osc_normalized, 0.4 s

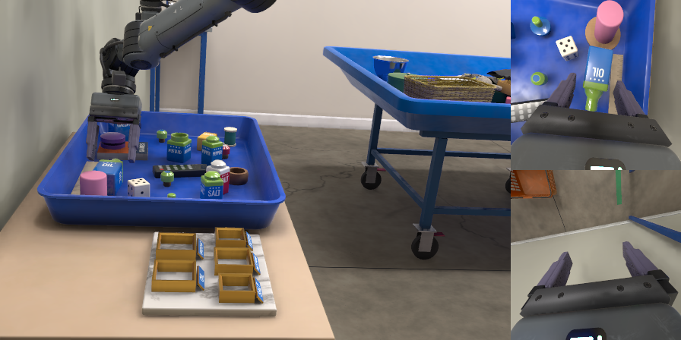R 351 -469 168, 0 0 -100, 0 100 0, 94. L 374 256 64, 4 54 -84, 100 -7 0, 70. Base. Camera 220 1375 441, -12 -94 -33, -99 10 8

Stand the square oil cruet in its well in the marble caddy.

[0.000, 0.000, 0.000, 0.000, 0.000, 0.000, -1.00, 0.005, 0.040, -0.110, 0.017, -0.004, 0.003, 0.45, 0.000, 0.000, 0.000]
